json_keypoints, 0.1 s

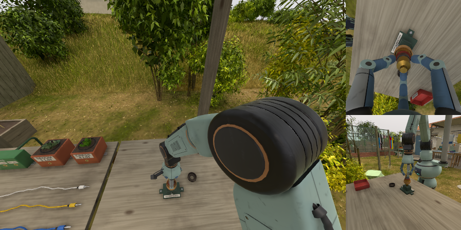R 356 264 943, 0 0 -100, 99 15 0, 39, tips 0 -28 147, 24 14 147, -24 14 147. Base. Camera 57 220 1576, 80 10 -59, 12 -99 0
{"arm": {"points": [356.5, 264.2, 1062.7, 327.3, 260.0, 942.7, 385.5, 268.9, 942.7], "thumb": [0.0, -27.5, 146.8], "index": [23.6, 14.0, 146.9], "middle": [-23.7, 13.9, 146.7]}, "base": [0.0, 0.0, 0.000]}

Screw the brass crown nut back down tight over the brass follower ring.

{"arm": {"points": [356.7, 264.3, 1062.5, 332.4, 247.5, 942.5, 380.5, 281.5, 942.5], "thumb": [0.0, -27.5, 146.9], "index": [23.5, 14.2, 147.1], "middle": [-23.8, 13.2, 146.6]}, "base": [0.1, 0.0, 0.000]}
